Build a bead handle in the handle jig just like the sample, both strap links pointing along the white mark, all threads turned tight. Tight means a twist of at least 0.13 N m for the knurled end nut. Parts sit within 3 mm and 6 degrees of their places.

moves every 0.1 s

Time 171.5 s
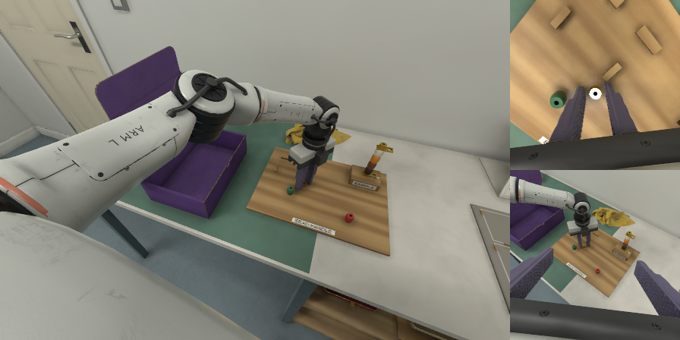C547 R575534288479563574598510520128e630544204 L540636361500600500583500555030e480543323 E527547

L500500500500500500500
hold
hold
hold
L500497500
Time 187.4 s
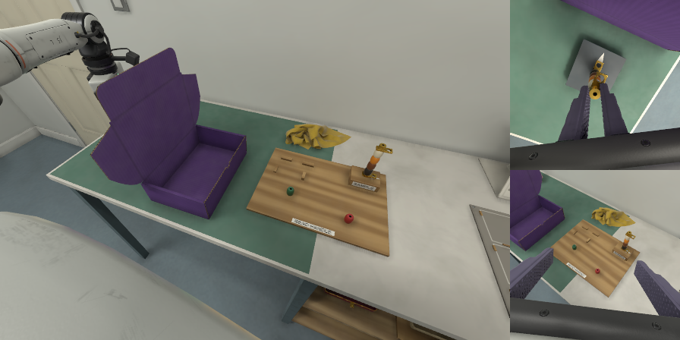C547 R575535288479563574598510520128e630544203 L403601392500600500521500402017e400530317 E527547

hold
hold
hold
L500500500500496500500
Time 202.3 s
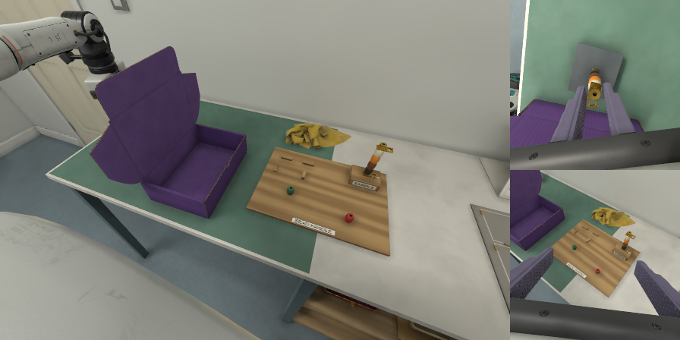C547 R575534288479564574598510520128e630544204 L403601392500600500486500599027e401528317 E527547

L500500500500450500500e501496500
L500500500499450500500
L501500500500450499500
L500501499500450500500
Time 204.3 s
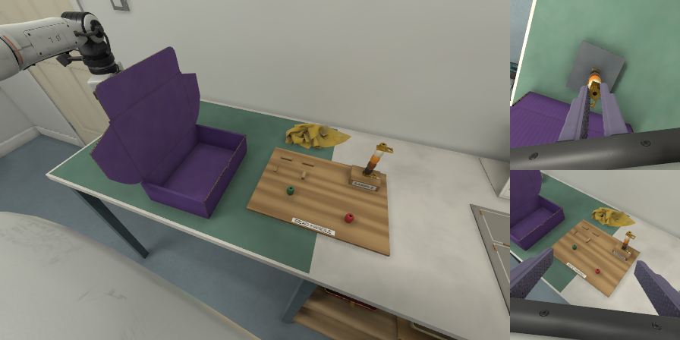C547 R575534288479563574598510520128e630544204 L403601392500600500492500600017e401528317 E527547

L500500500500550500500
L500500500500549500500
L500500500500549500500
L500500499500550500500
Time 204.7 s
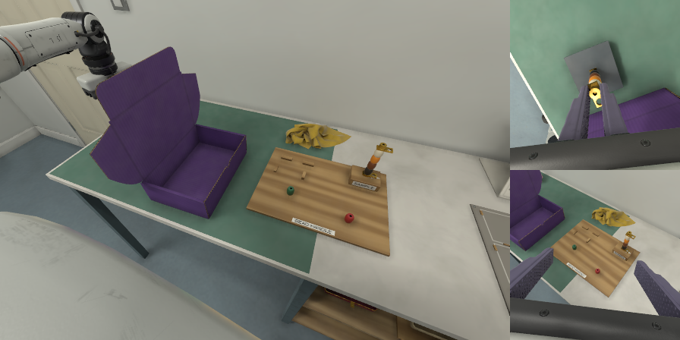C547 R575534288479564574598510520128e630544203 L403601392500600500563500578017e401529317 E527547

L499500499500550500500
L499500500500550500500
L500500500500550501500
L500500500500550501500e501497499
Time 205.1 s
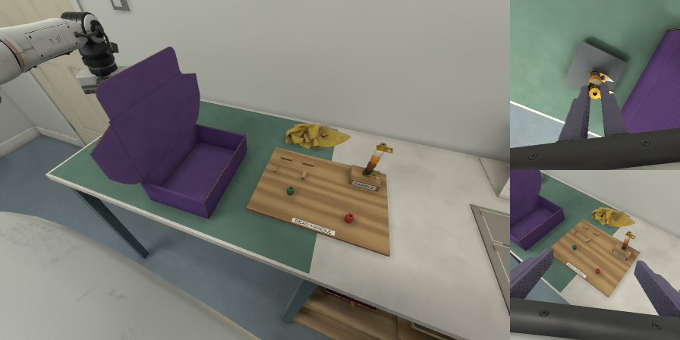C547 R575534288479563574598510520128e630544203 L403601392500600500599500513017e400530317 E527547

L500500500500550500500
L500500500500550500500
L500500500500550500500
L500500500500550500500
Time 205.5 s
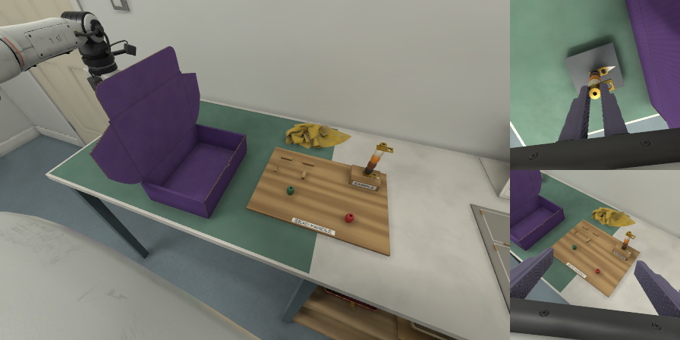C547 R575534288479563574598510520128e630544204 L403601392500600500581500441017e401529317 E527547

L500500500500550500500
L500500500500550500500
L499500500500546500500
L500500500500529500500
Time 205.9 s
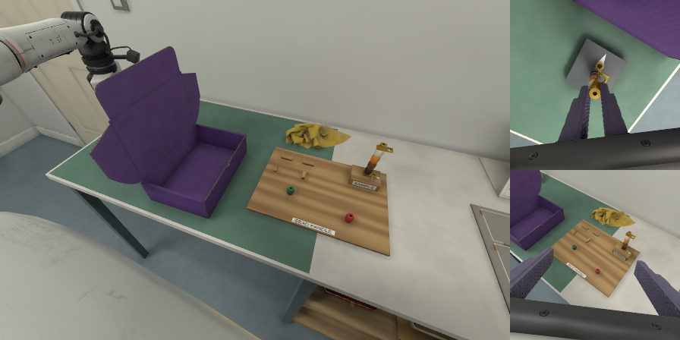C547 R575534288479563574598510520128e630544204 L403601392500600500524500403017e400530317 E527547

hold
L500499500
L500499500500500500500
L500499500500500500510
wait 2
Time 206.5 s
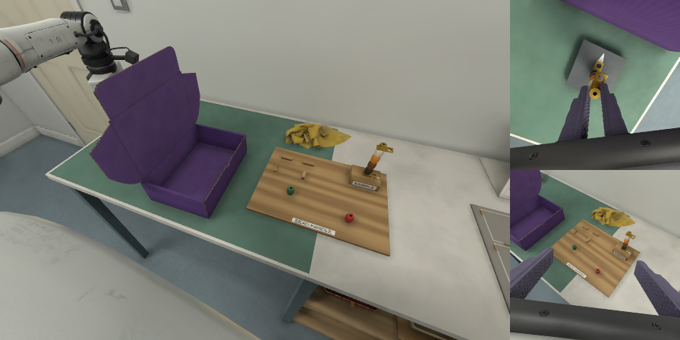C547 R575534288479564574598510520128e630544204 L403601392500600500521500402017e400530317 E527547

hold
L500500500
hold
L500501500500497500500
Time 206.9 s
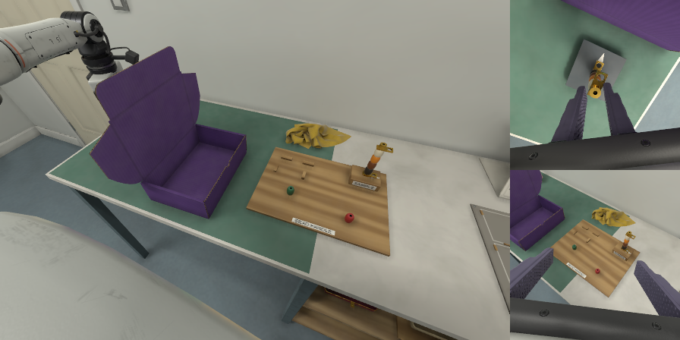C547 R575534288479563574598510520128e630544204 L403601392500600500521500402027e400530317 E527547

L500500500500479500500
L500500500500460500500
L500500500500452500500e501495501
L500500500500450500500
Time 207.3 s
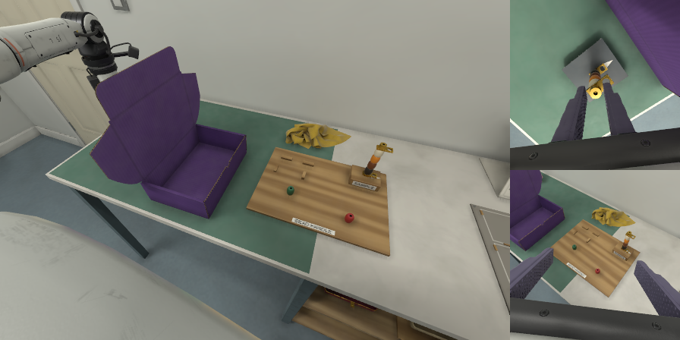C547 R575534288479564574598510520128e630544204 L403601392500600500572500431027e401529317 E527547

L500499500500450500500
L500500500500450500500
L499501500500450500500
L500501500500450500500
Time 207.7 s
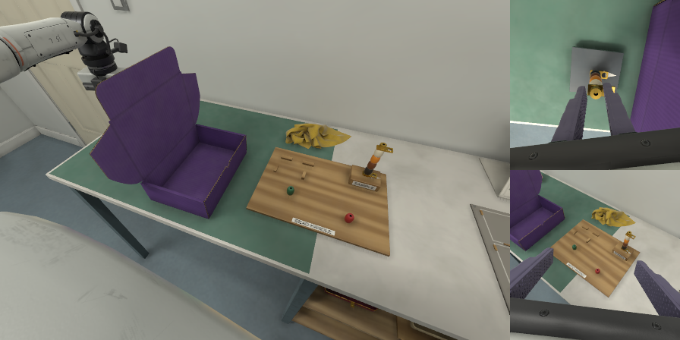C547 R575534288479564574598510520128e630544204 L403601392500600500600500500027e401529317 E527547

L500500500500450500500
L500500500500450500500
L500500500500450500500
L500500500500450500500
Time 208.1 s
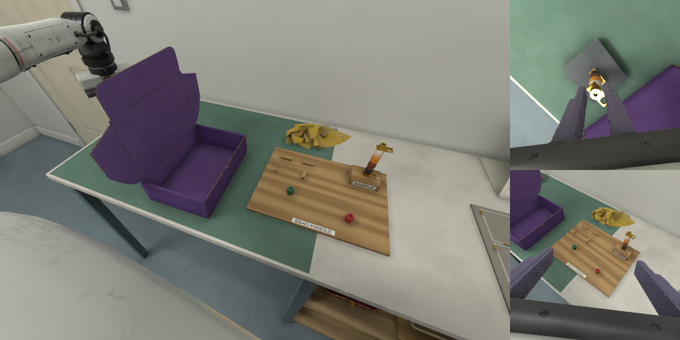C547 R575534288479564574598510520128e630544204 L403601392500600500572500569027e400529317 E527547

L500500500500451500500
L500500500499451500500e503496500
L500500500499450500500
L500499500500450500500
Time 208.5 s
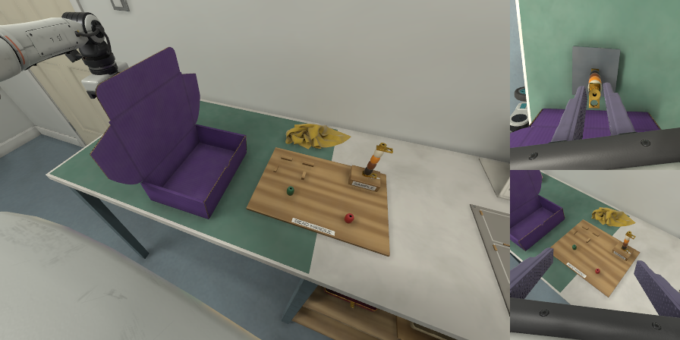C547 R575534288479564574598510520128e630544203 L403601392500600500505500600027e401528318 E527547

L500500499500450500500
L500500500500450500500
L500500500500450500500
L500500500500450500500
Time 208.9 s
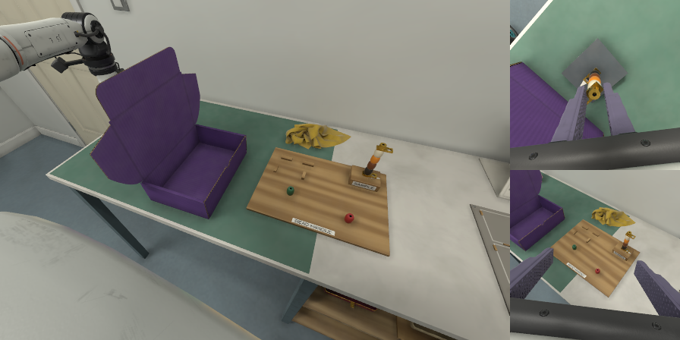C547 R575534288479564574598510520128e630544203 L403601392500600500435500576027e401528317 E527547

L500500500500450500500
L500500500500454500500e502495501
L501500500500471500500
hold
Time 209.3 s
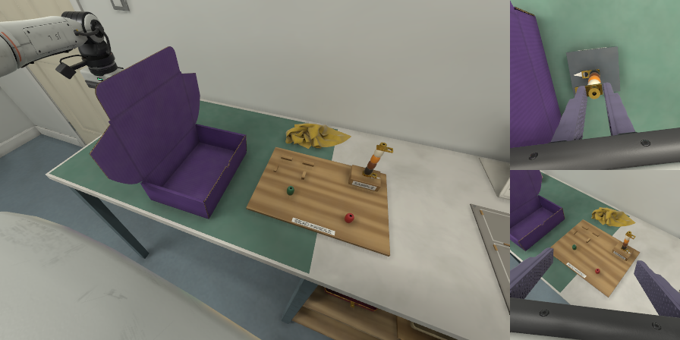C547 R575534288479563574598510520128e630544204 L403601392500600500405500531027e401527317 E527547

hold
L499501500500500500492
hold
hold
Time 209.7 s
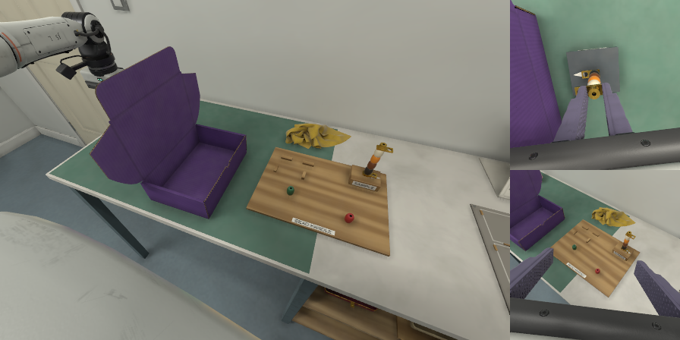C547 R575534288479563574598510520128e630544204 L403601392500600500405500531019e401527317 E527547

L500500500500501500492
L500500500500500500492
hold
L500500500500504500500
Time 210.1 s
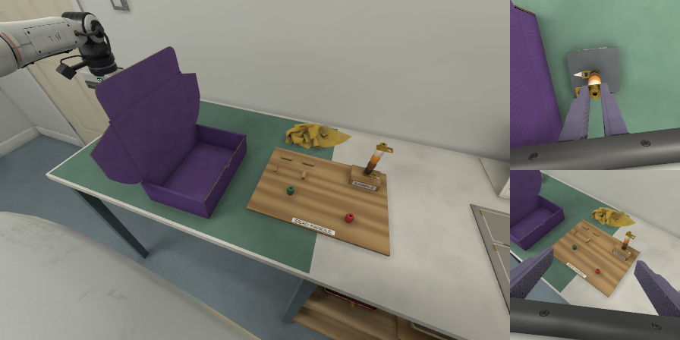C547 R575534288479563574598510520128e630544204 L403601392500600500405500532017e401527317 E527547

L500500500500522500492
L500500500500540500500
L500500500500548500500
L500500500500549500500
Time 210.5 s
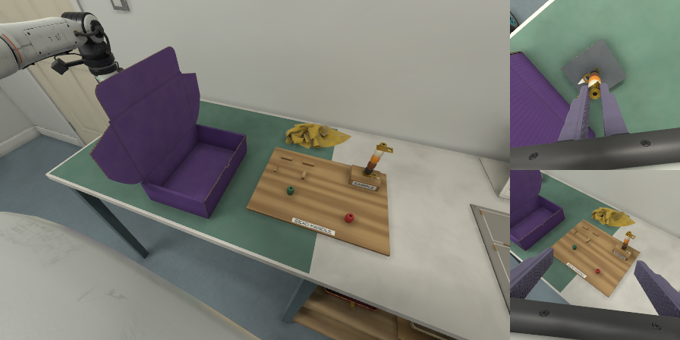C547 R575534288479564574598510520128e630544204 L403601392500600500439500580017e401528317 E527547

L500500499500550500500
L500500499500550500500
L500500500500550500500
L500500500500550500500
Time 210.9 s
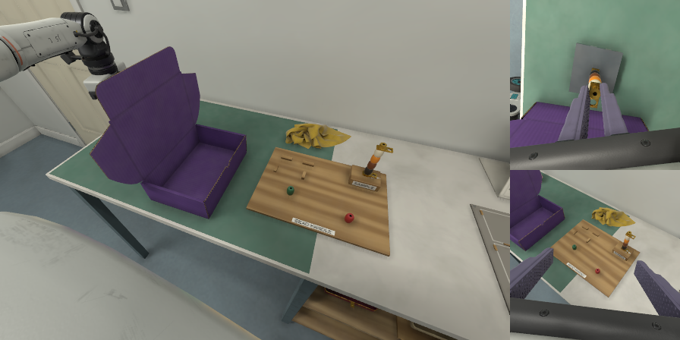C547 R575534288479563574598510520128e630544204 L403601392501600500511500599017e401529317 E527547

L500500500500550501500
L500500500500550501500
L500500500500550500500
L500500500500550500500e500498499
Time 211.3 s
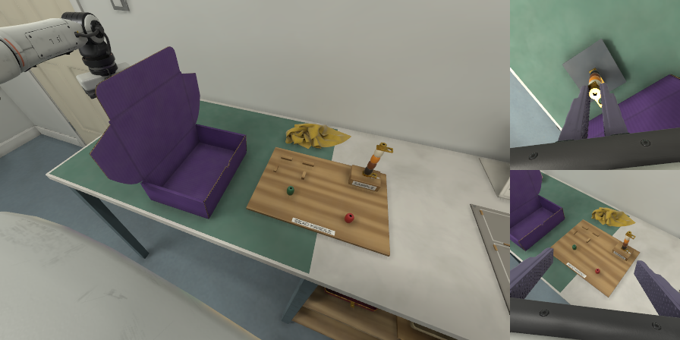C547 R575534288479563574598510520128e630544204 L403601392500600500576500564017e400529317 E527547

L500500500500550500500
L500499500500550500500
L500499500500550500500
L500499500500550500500
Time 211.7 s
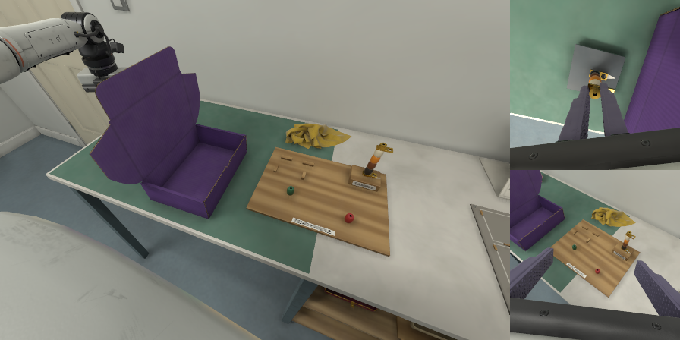C547 R575534288479564574598510520128e630544203 L403601392500600500600500494017e400529317 E527547

L500499500500549500500
L500499500500549500500
L500499500500550501500
L499499500500550501500
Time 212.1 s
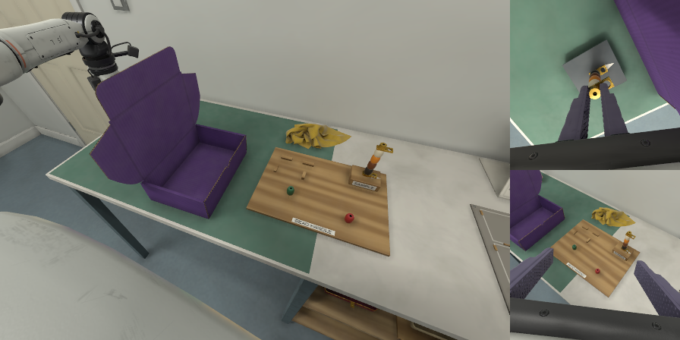C547 R575534288479564574598510520128e630544203 L403601392500600500568500427017e401530317 E527547

L499499500500550500500e501497500
L500500500500547500500
L500499500500529500500
L500499500500510500500
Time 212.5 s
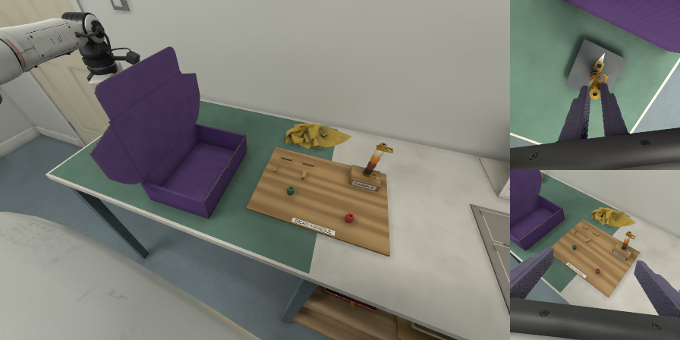C547 R575534288479564574598510520128e630544203 L403601392500600500521500402017e401530317 E527547

hold
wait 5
L501499500500500500510
hold
hold
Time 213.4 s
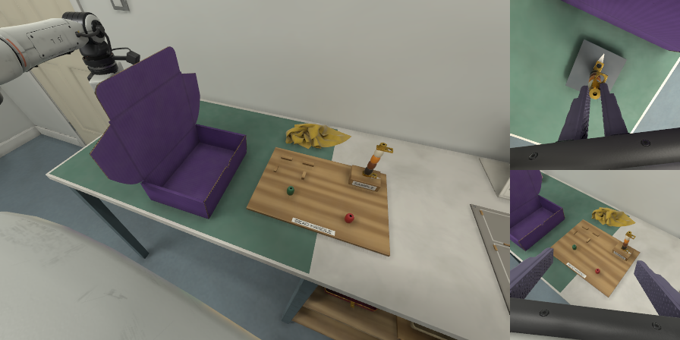C547 R575534288479564574598510520128e630544203 L403601392500600500521500402020e401530317 E527547

L500499499
hold
L499500500
L500500500500488500500
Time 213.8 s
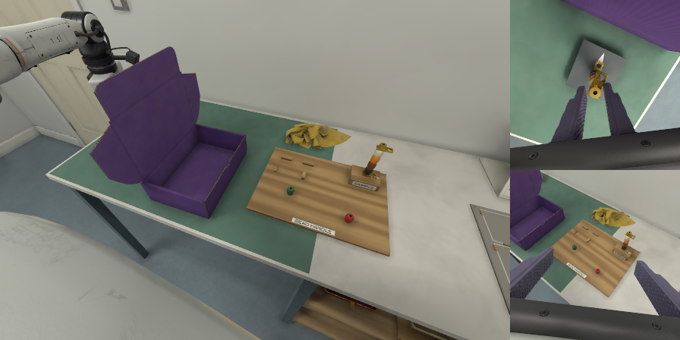C547 R575534288479563574598510520128e630544204 L403601392500600500523500403027e401530317 E527547

L500500500500468500500
L500500500500454500500
L500500500500449500500
L500500500500448500500
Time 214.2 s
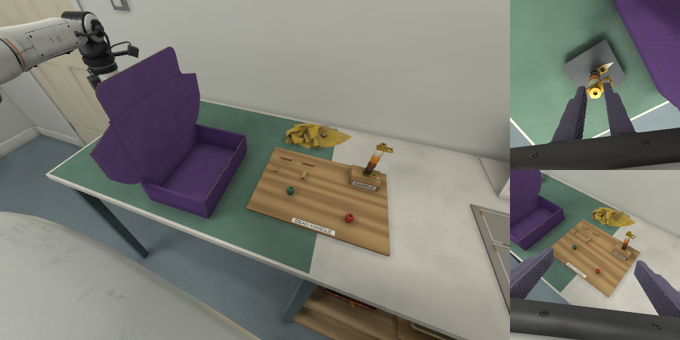C547 R575534288479564574598510520128e630544203 L403601392500600500580500440027e401530317 E527547

L500500500500448500500
L500500500500449500500
L500500500500449500500
L500500500500448500500e500496499
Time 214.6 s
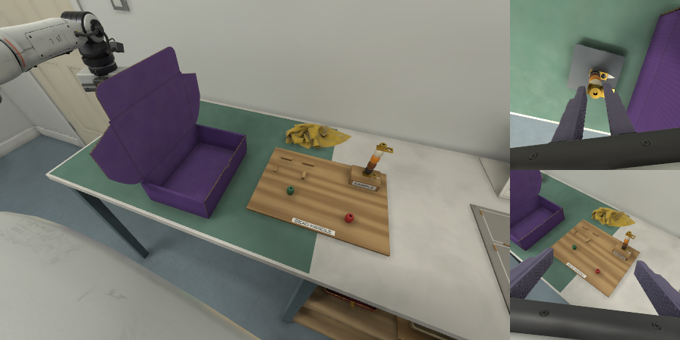C547 R575534288479563574598510520128e630544204 L403601392500600500599500514027e401530317 E527547

L500500500500448500500
L500500500500449500500
L500500500500449500500
L500500500500448500500
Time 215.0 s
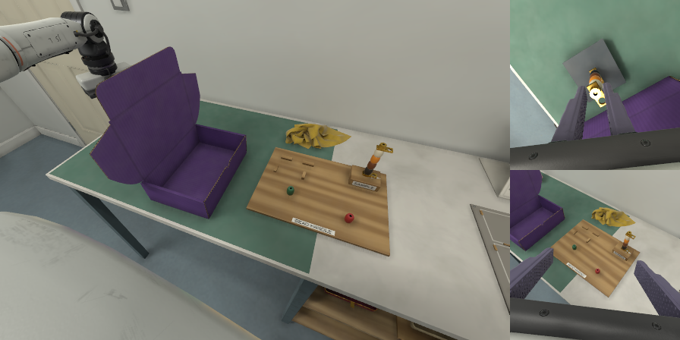C547 R575534288479563574598510520128e630544203 L403601392500600500560500580027e400529317 E527547

L500500500500448500500
L500500500500449500500
L500500500499449500500
L500500500499448500500e504496502
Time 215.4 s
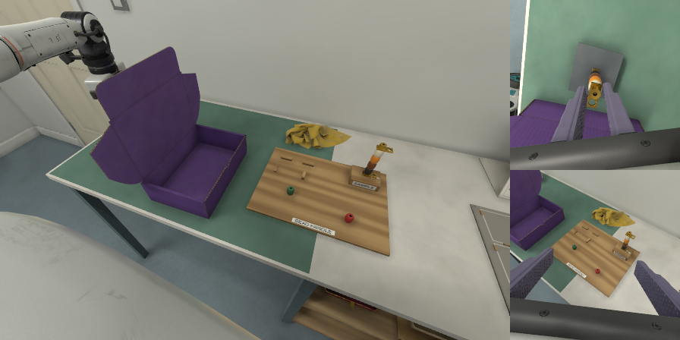C547 R575534288479563574598509520128e630544204 L403601392500600500486500599027e401529317 E527547

L501500500500448500500
L500500500500449500500
L499500500500449500500
L500500500500460500500
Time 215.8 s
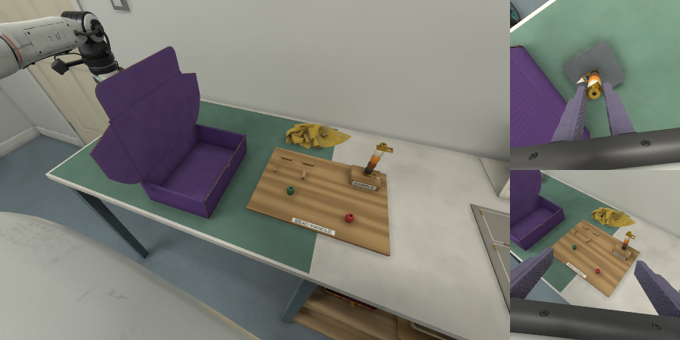C547 R575534288479564574598510520128e630544204 L403601392500600500422500562027e401528317 E527547

L500500500500481500500
hold
hold
L500500500500500500492
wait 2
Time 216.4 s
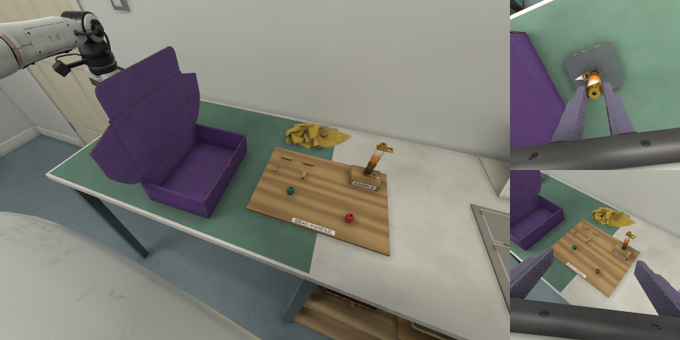C547 R575534288479563574598510520128e630544204 L403601392500600500416500554027e401528317 E527547

hold
L500500500500500500492
hold
hold
hold
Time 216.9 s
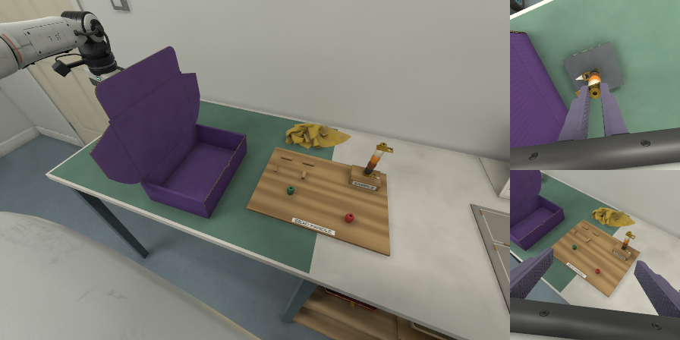C547 R575534288479563574598510520128e630544204 L403601392500600500416500554017e401528317 E527547

L500500499500512500492
L500500499500533500500
L500500500499547500500
L500500500499551500500
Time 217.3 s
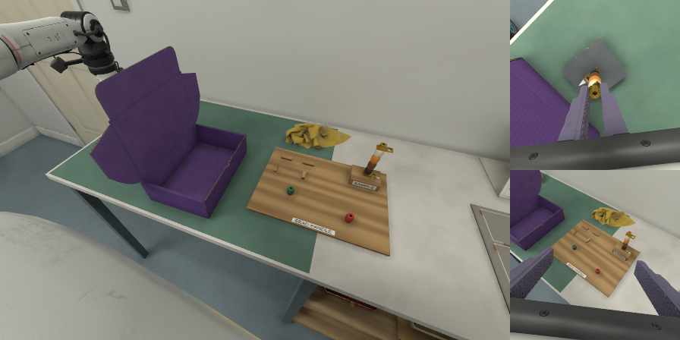C547 R575534288479563574598510520128e630544204 L403601392500600500446500584017e401528317 E527547

L500500500500552500500
L500500500501552500500
L500500500501551500500e498498499
L500500500500552500500
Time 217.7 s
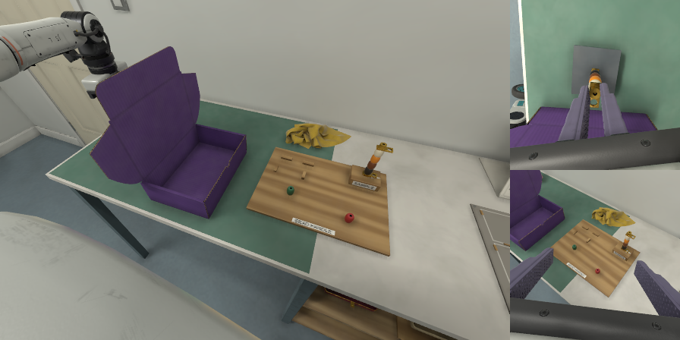C547 R575534288479564574598510520128e630544204 L403601392500600500520500598016e401529317 E527547

L500500500500552500500
L500500500500552500500
L500500500500552500500
L500500500500552500500
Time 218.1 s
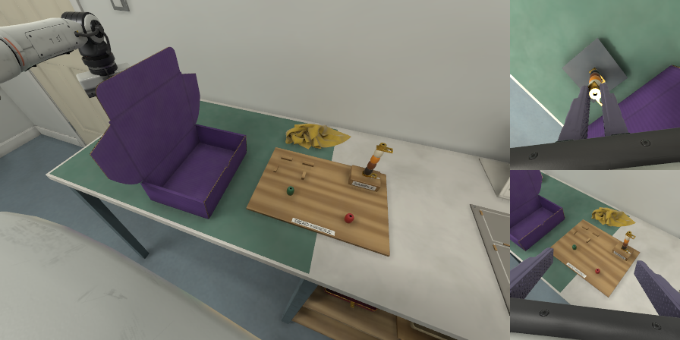C547 R575534288479564574598510520128e630544203 L403601392500600500584500555017e401529317 E527547

L500500500500552500500
L500500500500552500500
L500500500500552500500
L500500500500552500500e501498501
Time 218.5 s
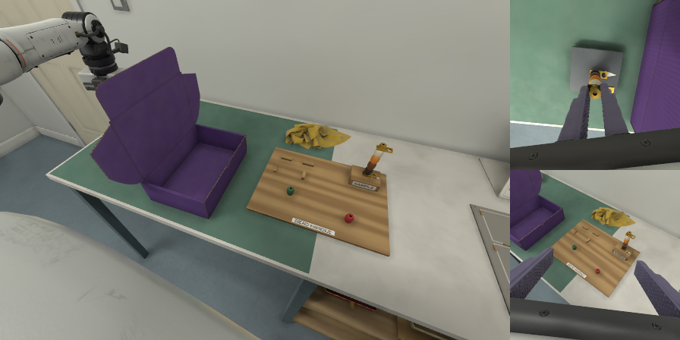C547 R575534288479564574598510520128e630544203 L403601392500600500598500480017e401530317 E527547

L500500500500552500500
L500500500500552500500
L500500500500552499500
L500500500500553500500
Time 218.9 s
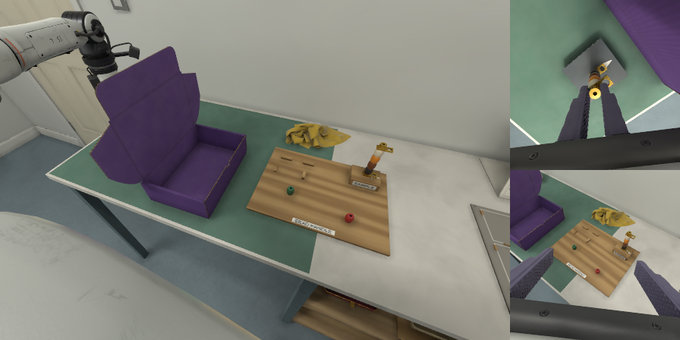C547 R575534288479563574598510520128e630544204 L403601392500600500555500416017e401530317 E527547

L500500500500541500500
L500500500500519500500
L500500500500505500500
hold
